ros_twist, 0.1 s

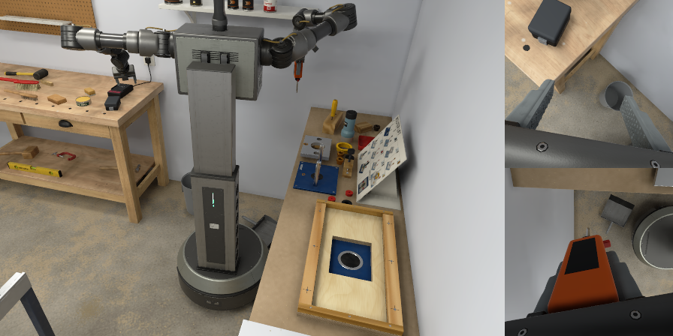R 489 -327 360, 16 0 -99, -97 -18 -16, 42. L 331 606 274, 52 21 -82, 43 -90 4, 80. Base. Camera -1517 -373 1064, 82 11 -56, 16 -99 2

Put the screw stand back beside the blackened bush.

right_twist: {linear: {x: 0.000, y: 0.000, z: 0.000}, angular: {x: 0.00, y: 0.00, z: 0.00}}
right_gripper: {position: 0.032}
left_twist: {linear: {x: 0.006, y: -0.002, z: 0.001}, angular: {x: 0.00, y: 0.00, z: 0.00}}
left_gripper: {position: 0.080}
cmd_vel: {linear: {x: 0.031, y: 0.000}, angular: {z: 0.23}}
